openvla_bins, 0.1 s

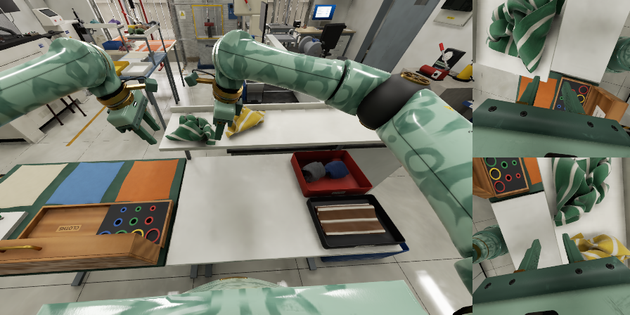R -55 -85 477, -24 54 81, -3 -84 55, 44. L -252 -72 479, 19 52 83, 7 84 -54, 44. Base. Head -3 48. Camera 688, 0 -67 -74

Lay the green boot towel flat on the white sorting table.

126 127 134 125 131 125 102 128 128 128 128 128 128 103 128 128 128 128 128
